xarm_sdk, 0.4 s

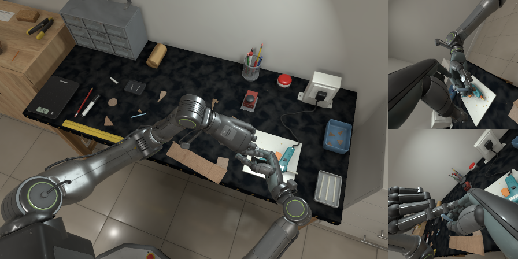R 675 233 196, -63 77 -8, 76 59 -26, 5, tips 17 43 149, 28 66 149, 7 67 150, -12 50 69, -25 49 62. L 684 246 234, 48 10 -87, -45 88 -14, 73, tips 18 6 148, 18 -117 150, 7 -52 88, -12 -48 79, -26 -47 71. Camera 410 -61 1059, 16 46 -87, 91 -41 -5
right.set_servo_cartesian([675.2, 233.5, 195.7, -108.2, -74.3, 56.8])
right.set_gripper_position(38)
right.move_thumb(17.3, 43.4, 148.6)
right.move_index(28.1, 65.8, 149.5)
right.move_middle(7.3, 66.8, 149.6)
right.move_ring(-12.0, 50.3, 68.9)
right.move_little(-25.4, 49.0, 62.3)
left.set_servo_cartesian([684.2, 245.6, 233.7, -170.6, 28.1, -148.4])
left.set_gripper_position(541)
left.move_thumb(17.9, 5.9, 148.0)
left.move_index(17.9, -117.4, 149.8)
left.move_middle(7.4, -51.7, 88.3)
left.move_ring(-11.8, -47.5, 78.6)
left.move_little(-25.8, -46.6, 70.6)

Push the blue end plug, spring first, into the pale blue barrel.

right.set_servo_cartesian([675.9, 231.4, 193.6, -84.4, -71.4, 32.7])
right.set_gripper_position(0)
right.move_thumb(19.4, 50.5, 146.6)
right.move_index(27.3, 61.7, 148.4)
right.move_middle(7.1, 64.7, 148.6)
right.move_ring(-12.0, 49.3, 70.2)
right.move_little(-25.5, 48.0, 63.5)
left.set_servo_cartesian([670.2, 238.7, 258.9, -167.9, 23.1, -144.8])
left.set_gripper_position(472)
left.move_thumb(18.0, -0.3, 148.0)
left.move_index(17.8, -115.7, 149.4)
left.move_middle(7.3, -51.9, 88.0)
left.move_ring(-11.9, -47.4, 78.8)
left.move_little(-25.5, -46.7, 70.6)
